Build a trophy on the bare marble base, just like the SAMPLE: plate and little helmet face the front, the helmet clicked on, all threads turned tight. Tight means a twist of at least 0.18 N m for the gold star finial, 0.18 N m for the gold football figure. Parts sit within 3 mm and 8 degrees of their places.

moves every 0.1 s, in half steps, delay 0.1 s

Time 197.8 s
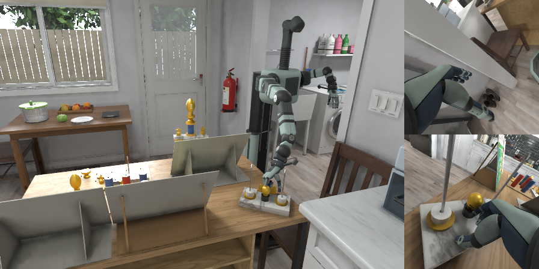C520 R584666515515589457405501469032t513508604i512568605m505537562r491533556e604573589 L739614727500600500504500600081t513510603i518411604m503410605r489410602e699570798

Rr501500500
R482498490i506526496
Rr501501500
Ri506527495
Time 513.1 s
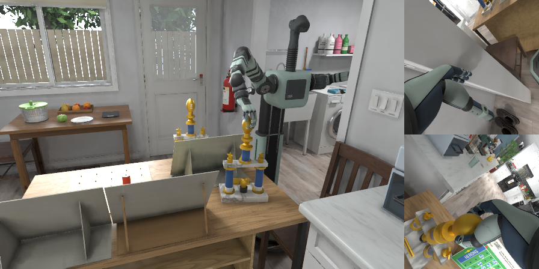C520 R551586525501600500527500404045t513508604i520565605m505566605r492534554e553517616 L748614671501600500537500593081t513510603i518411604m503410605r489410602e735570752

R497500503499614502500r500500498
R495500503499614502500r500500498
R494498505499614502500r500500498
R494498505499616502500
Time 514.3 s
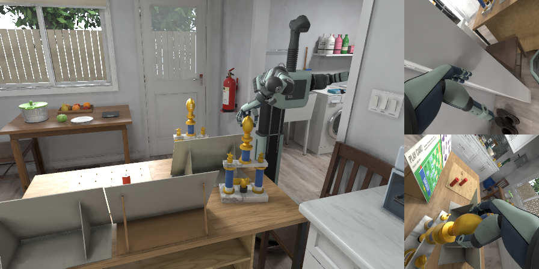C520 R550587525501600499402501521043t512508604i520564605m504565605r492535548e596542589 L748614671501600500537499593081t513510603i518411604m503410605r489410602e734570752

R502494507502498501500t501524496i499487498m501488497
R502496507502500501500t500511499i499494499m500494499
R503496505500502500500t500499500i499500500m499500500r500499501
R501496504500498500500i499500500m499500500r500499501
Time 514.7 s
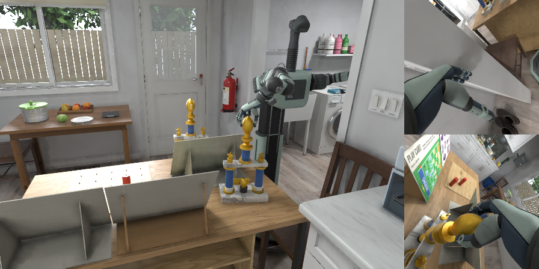C520 R550587525500600500402500522044t513508604i521565606m505566605r492536547e596542588 L748614671501600500537499593081t513510603i518411604m503410605r489410602e734570752

R501496504500490500500t500499500i499500500m500500499
R499498504503470499500t500499500
R498498506503444499500t499498500i500501500m500501500
R499498504503424499500t499495500i500506500m500505500r500500501
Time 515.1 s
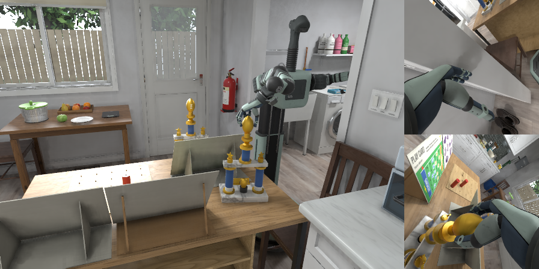C520 R550587525500600499401500514048t513506604i520567606m504568605r492535548e595539590 L748614671501600500537500593081t513510603i518411604m503410605r489410602e734570752

R501498503501408498500t500495500i500508500m500507500r500499504
R501502503501394498500t500498500r500499505e421406578
R502502501499386497500t500501500m501503500r500499505
R500502500499386497500r500500504
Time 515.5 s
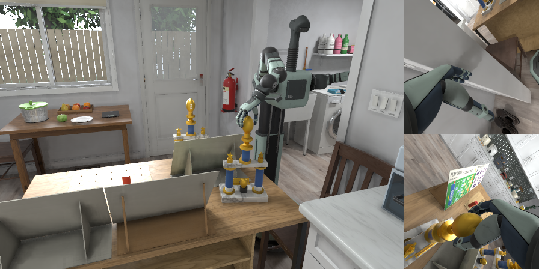C520 R550586525500600501412500452059t512502604i520574606m505573605r492534551e582517603 L748614671501600500537500593081t513510603i518411604m503410605r489410602e734570752

R500500500501384498500t500502500
R499500502501384498500
R497500501501384496500r500500501
R496500501501384496500
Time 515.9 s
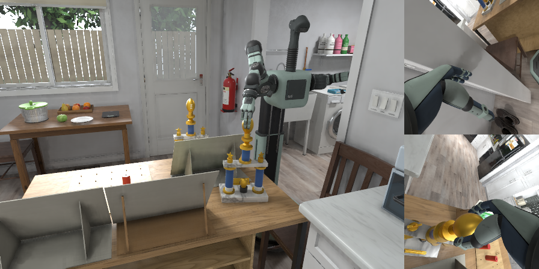C520 R551586525500600500476500403058t512504604i520575606m505574605r492534554e564511615 L748614671501600500537500593081t513510603i518411604m503410605r489410602e735570752

R496500501499384497500
R497498501498384499500t500501500i500501500m500499500
R497498503500394500500t500504500i500497500m500496500
R497498503500412500500t500505500m500495500
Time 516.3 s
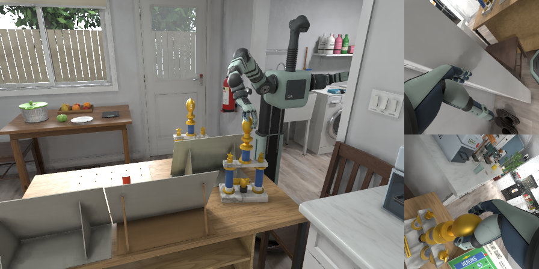C520 R551585525500600500557499418058t512504604i520575606m505574605r492534555e550523613 L748614671501600500537500593081t513510603i518411604m503410605r489410602e735570752

R497500503500424500500t500501500m500495500
R496500505500444500500t500499500i500496500m500495500
R498500506501468498500i500496500m500495500e511544472
R503498505501494498500i500496500m500498500
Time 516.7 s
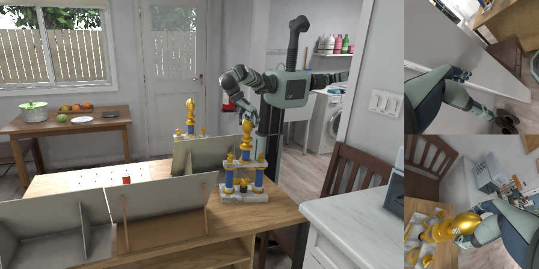C520 R550586525500600499592500460051t513506604i520571606m505569605r492534555e548542602 L748614671501600500537500593081t513510603i518411604m503410605r489410602e735570752

R505496506500512500500t500502500i500500499m500499500
R503496503500538500500t500510500i500498500m500497500r500500499
R504498501502564501500t501519498i500494499m500493498r500500498
R502498501500584500500t502528495i499488499m500487497
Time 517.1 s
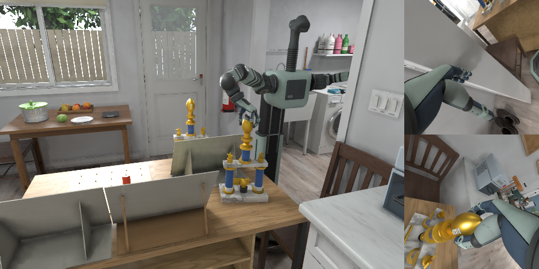C520 R550585525500600500589500454048t512507604i520569605m505567605r492534555e548538605 L748614671501600500537500593081t513510603i518411604m503410605r489410602e734570752

R502498501499600502500r500500497
R502498501499610502500t503528494i499488498m499486496
R501498503499616502500i499488498r500500498
R502500501499616502500r500500498
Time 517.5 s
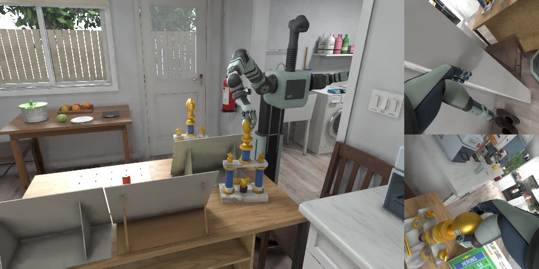C520 R550586525501600500539500408044t511509604i520566605m505566605r492534552e551520615 L747614671501600500537500593081t513510603i518411604m503410605r489410602e735570752

R502500501499616502500r500500498
R502500501499614502500
R500500500499616502500t504527494r500500498
R500498500501616503500
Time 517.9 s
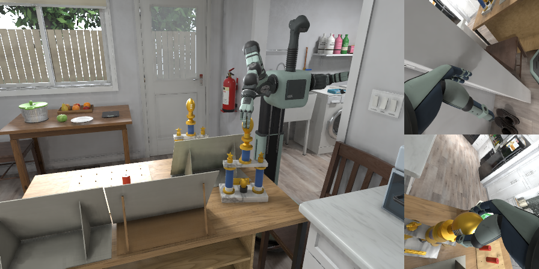C520 R550586525501600500459500409043t511510604i520566605m505566605r492534550e566512614 L748614671501600500537500593081t513510603i518411604m503410605r489410602e735570752

R498498499501616504500
R498496499499614504500r500501499
R497496501497604503500
R496496501497590501500e572620431
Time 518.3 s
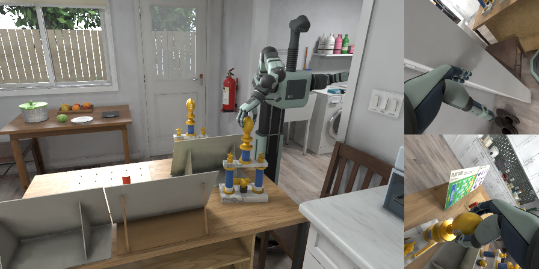C520 R550586526500600501405500469044t512509604i520566605m505565605r492534548e586521599 L748614671501600500537500593081t513510603i518411604m503410605r489410602e735570752

R498496499497574501500e548616448
R502496501497544501500m500488497r499501499
hold
hold
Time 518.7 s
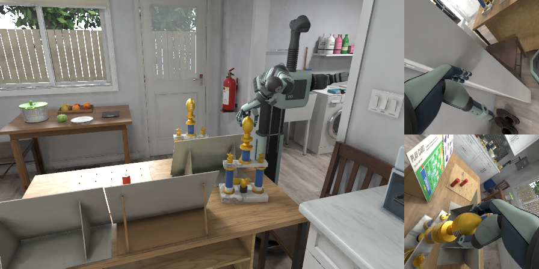C520 R550587526500600500402500520044t511508604i519565605m505565605r492535548e596541589 L748614671501600500537500593081t513510603i518411604m503410605r489410602e734570752

hold
R502496501499504502500t504521497i499493499m500491497
Rt501506500i500498500m500497500
R503496499500498500500t500499500i500500499m500501500
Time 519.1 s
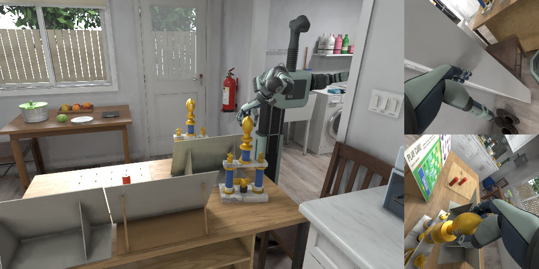C520 R550587526500600500402500522044t511508604i519566605m505565605r491536547e596542589 L748614671501600500537500593081t513510603i518411604m503410605r489410602e734570752

R502498501501486498500i501500500
R499500502501462498500t500499500i500501500
R499500502501438498500m500501500
R501500503500422500500t499497500i500503500m500503500
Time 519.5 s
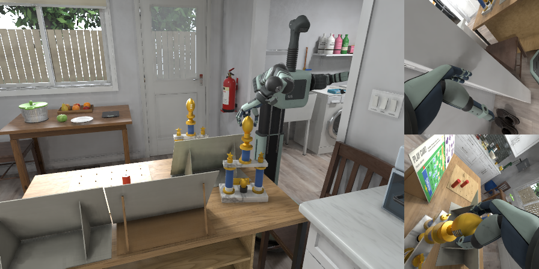C520 R550587526500600500401500511048t511506604i520567605m505567606r491536547e595536591 L748614671501600500537500593081t513510603i518411604m503410605r489410602e734570752

R501500503500406500500t500495500i500506500m500508500r500499503
R502500501501392498500t501497500i500506500r501498505
R502502501501386498500t502500500r501498505
R500504500499384497500m501501500r500499505
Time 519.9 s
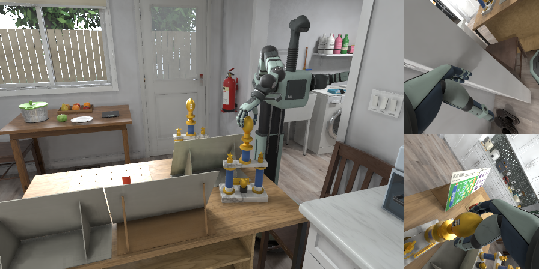C520 R551586526500600500415500447057t511502604i520572605m505573606r491535549e581515605 L748614671501600500537500593081t513510603i518411604m503410605r489410602e734570752

R499502502501384496500t501502500r500500504
R497500501501384498500
R496500501501384498500
R496500501501384498500
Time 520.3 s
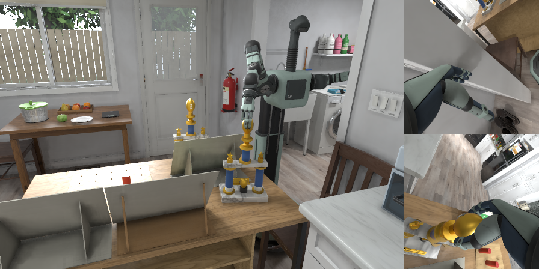C520 R551586526500600500483500402057t512504604i520574605m505574606r492534555e562512616 L748614671501600500537500593081t513510603i518411604m503410605r489410602e735570752

R497500501501384498500r500500501
R497498501499386497500t500503500i500498500m500498499
R497498501499400497500t500506500i500495500m500495499
R497500503500416500500t500501500i500495500m500495500
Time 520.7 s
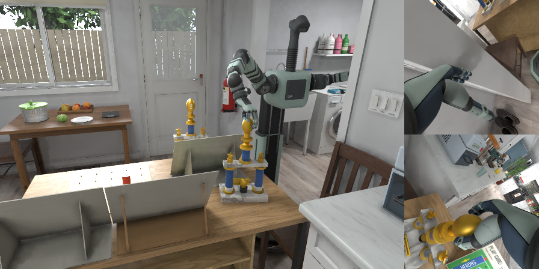C520 R551585525500600500562500421057t513504604i520574605m506574605r492534556e550524612 L748614671501600500537500593081t513510603i518411604m503410605r489410602e735570752

R499500504499428502500i500495500m500495500
R499500504500450500500i500495500m500495500
R499500504501476498500i500495500m500495500e509534480
R501498504502500501500i501500500m500495500
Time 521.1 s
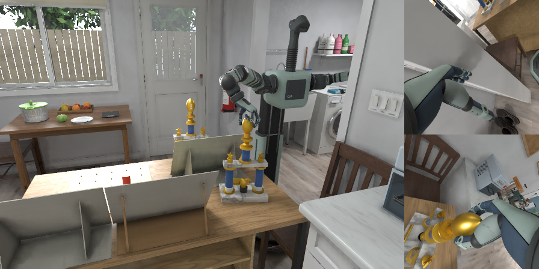C520 R550586526500600499593500462049t513506604i520568605m505568605r492534556e549543602 L748614671501600500537499593081t513510603i518411604m503410605r489410602e735570752

R503496505502518501500t500507500i500498500m500498500r500500499
R503496505500546500500t501516499i500494499m500495498r500500498
R501498503500572500500t502525497i499489499m499490497r500500497
R501498503500590500500t503528496i499488499m499489497
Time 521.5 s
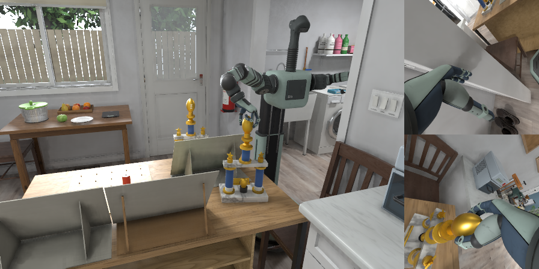C520 R550586525500600500587500451046t512507604i520566605m506566605r492534555e548537605 L748614671501600500537500593081t513510603i518411604m503410605r489410602e734570752

R502498501499604502500t503528495i499487498m499486497r500500498
R502500501499612502500i499486498r500500498e547418538
R501500503499616502500r500500498
R499500502499616502500r500500498
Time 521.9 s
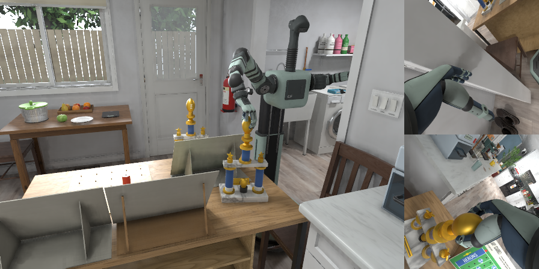C520 R550586525501600500534500406044t511509604i520565605m504565605r492534552e553519615 L748614671501600500537500593081t513510603i518411604m503410605r489410602e735570752

R499500502499616502500
R499500502499616502500t505527495i498487497r500500498
R499500502501616503500
R499500502501616503500
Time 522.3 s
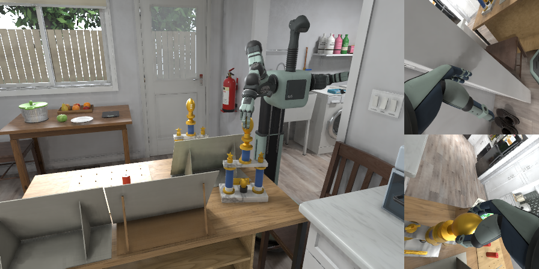C520 R550586525501600500453500412044t512509605i521565606m505565605r492534550e568511613 L748614671501600500537500593081t513510603i518411604m503410605r489410602e735570752

R499498502499616504500t502527494r500501498
R499498502499610504500
R499498504499598502500
R497498503497584501500
